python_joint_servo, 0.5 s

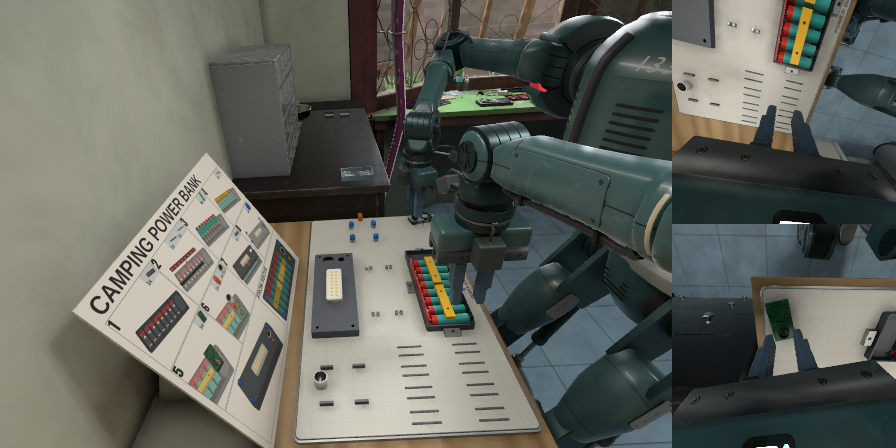R joints 98 64 -123 127 -103 68 -128, 334 -259 46, -1 0 -100, -23 97 0, 26. L joints 97 48 -101 126 -90 82 -13, 354 155 139, 1 -2 -100, -100 1 -1, 23. Torso joints 346. Base. Camera 530 539 499, 0 -86 -52, -100 3 -5
right.servo_j([1.715, 1.118, -2.148, 2.224, -1.798, 1.183, -2.239])
right.gripper.move(0.026)
left.servo_j([1.696, 0.833, -1.763, 2.204, -1.564, 1.425, -0.223])
left.gripper.move(0.023)
torso.move(0.346)
base.move(0.000, 0.000, 0.000)

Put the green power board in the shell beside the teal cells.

right.servo_j([1.716, 1.119, -2.149, 2.224, -1.797, 1.183, -2.240])
left.servo_j([1.695, 1.245, -1.766, 2.191, -1.584, 1.481, -0.652])
